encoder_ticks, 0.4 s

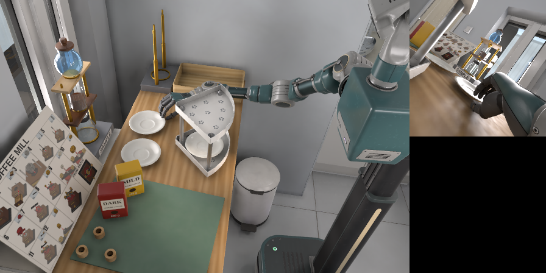R joints 28 35 -11 50 -53 42 82, 688 -332 23, 62 34 -70, 62 33 71, 15, tips 15 32 124, 21 62 125, 4 62 125, -13 63 121, -28 65 109. Torso joints 755. Base. Camera 513 806 993, 0 -73 -69, -100 -5 5
2362,2441,1926,2619,1444,2531,2983,15,15,32,124,21,62,125,4,62,125,-13,63,121,-28,65,109,755,0,0,2048

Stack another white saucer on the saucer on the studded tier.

2384,2430,1917,2596,1439,2532,2977,18,15,29,124,21,62,125,4,62,125,-12,63,121,-27,65,109,755,0,0,2048
